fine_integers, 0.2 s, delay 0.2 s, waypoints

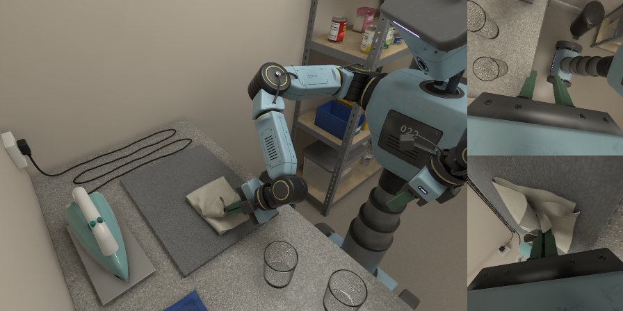R 537 -221 46, 38 -63 -68, 0 73 -68, 3. L 313 97 217, 1 -34 -94, -100 -4 0, 33. Camera 860 214 706, -47 -61 -64, -79 61 0
53674,-22059,4561,-2005,25779,-10176,306,31297,9710,21719,20724,-19914,3661,3333

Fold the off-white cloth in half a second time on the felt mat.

53705,-21718,4575,-2005,25780,-10167,337,31290,9706,21714,20690,-19889,3700,3333
